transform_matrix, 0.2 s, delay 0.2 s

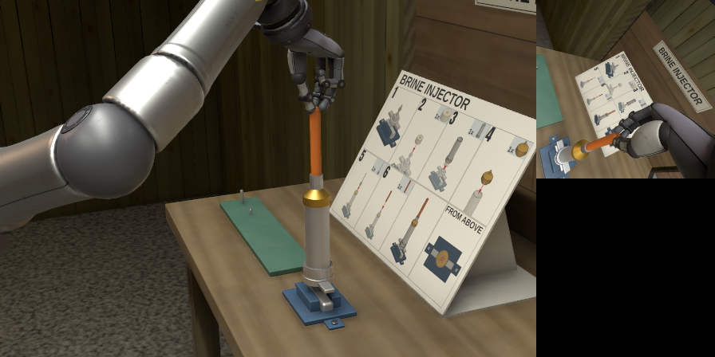R 471 -313 305, 2 1 -100, 100 6 2, 3, tips 12 33 104, 20 47 106, 6 49 106, -8 34 55. Base. Camera -136 -1048 541, 55 77 -34, 80 -59 -4
matrix: -0.058 0.998 0.022 0.471 0.998 0.058 0.005 -0.313 0.004 0.022 -1.000 0.305; gripper: 0.003; thumb: 0.012 0.033 0.104; index: 0.020 0.047 0.106; middle: 0.006 0.049 0.106; ring: -0.008 0.034 0.055
base: 0.000 0.000 0.000

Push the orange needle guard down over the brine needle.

matrix: -0.057 0.998 0.003 0.473 0.998 0.057 0.005 -0.314 0.005 0.003 -1.000 0.300; gripper: 0.029; thumb: 0.014 0.016 0.105; index: 0.020 0.061 0.105; middle: 0.006 0.059 0.104
